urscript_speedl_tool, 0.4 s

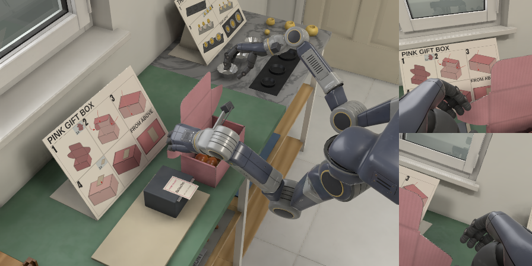R 115 975 1401, -48 86 -16, -80 -35 49, 36, tips 15 21 124, 21 72 125, 4 72 125, -12 73 122, -28 75 109. L -29 985 1065, 6 83 55, 92 17 -35, 32, tips 15 -24 124, 21 -71 125, 4 -72 125, -12 -73 122, -28 -75 109. Camera 1212, 0 67 74, 100 0 0

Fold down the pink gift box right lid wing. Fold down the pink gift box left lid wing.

speedl(in_tool([0.002, 0.045, 0.043, 0.16, 0.06, 0.19]), a=5) # right
rq_move(160) # right
set_thumb([0.000, 0.000, 0.000]) # right
set_index([0.000, 0.000, 0.000]) # right
set_middle([0.000, 0.000, 0.000]) # right
set_ring([0.000, 0.000, 0.000]) # right
set_little([0.000, 0.000, 0.000]) # right
speedl(in_tool([-0.116, -0.129, -0.018, 0.07, 0.49, -0.08]), a=5) # left
rq_move(160) # left
set_thumb([0.000, 0.013, 0.002]) # left
set_index([0.000, -0.007, 0.001]) # left
set_middle([0.000, 0.000, 0.000]) # left
set_ring([0.000, 0.000, 0.000]) # left
set_little([0.000, 0.000, 0.000]) # left
